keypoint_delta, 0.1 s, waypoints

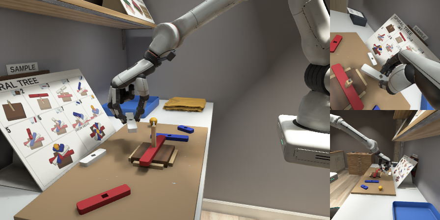R -117 228 710, -1 100 0, -98 -1 -18, 21, tips 21 44 176, 34 86 178, 9 87 177, -14 58 83, -30 58 75. Base. Camera 354, 0 28 96, 100 0 0

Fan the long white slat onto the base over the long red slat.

R548461455488499499516500501t504537485i496479493m499483492r499501498l500500498 B500500500
